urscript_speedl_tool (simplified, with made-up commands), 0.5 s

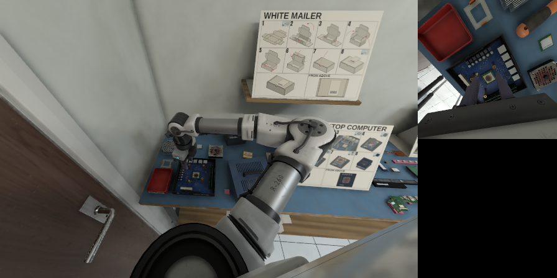R -96 523 371, 1 100 1, 37 -1 93, 37. Base. Head -16 45. Camera 621, 0 71 71, 100 0 0

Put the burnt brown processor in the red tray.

speedl(in_tool([-0.063, -0.008, 0.049, 0.00, 0.02, -0.52]), a=5)
rq_move(176)
set_base([0.000, 0.000, 0.000])
set_head([0.00, 0.00])
